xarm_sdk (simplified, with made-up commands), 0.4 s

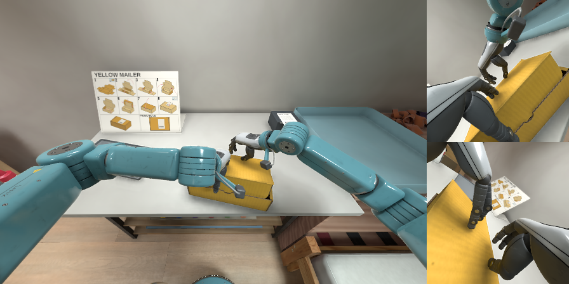R 513 -98 1018, 16 14 -98, 73 65 22, 33, tips 12 26 121, 24 74 127, 2 74 126. L 407 -25 1036, 8 -3 -100, -94 33 -9, 92, tips 15 6 125, 21 -100 126, 4 -101 125. Base. Head 0 42. Camera 132 1 1429, 74 0 -67, 0 -100 0
right.set_servo_cartesian([512.8, -98.1, 1017.8, 167.6, 0.0, 132.0])
right.set_gripper_position(290)
right.move_thumb(12.4, 26.1, 121.1)
right.move_index(24.4, 74.0, 127.1)
right.move_middle(2.0, 73.8, 126.4)
left.set_servo_cartesian([407.1, -25.3, 1035.8, -175.0, 0.0, -109.5])
left.set_gripper_position(811)
left.move_thumb(15.3, 6.0, 124.6)
left.move_index(20.7, -100.3, 125.8)
left.move_middle(4.0, -100.9, 125.3)
base.move(0.0, 0.0, 0.0)
head.move(-0.1, 42.0)

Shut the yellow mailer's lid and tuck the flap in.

right.set_servo_cartesian([506.9, -128.9, 1033.0, 168.0, -0.1, 131.9])
right.set_gripper_position(417)
right.move_thumb(15.1, 14.5, 124.2)
right.move_index(22.4, 76.0, 126.1)
right.move_middle(2.5, 76.0, 125.9)
left.set_servo_cartesian([389.8, -22.6, 1005.9, -177.3, 0.1, -109.6])
left.set_gripper_position(812)
left.move_thumb(15.4, 6.0, 124.7)
left.move_index(20.7, -100.0, 125.9)
left.move_middle(4.1, -100.3, 125.2)
base.move(0.0, -0.1, 0.0)
head.move(0.1, 42.1)
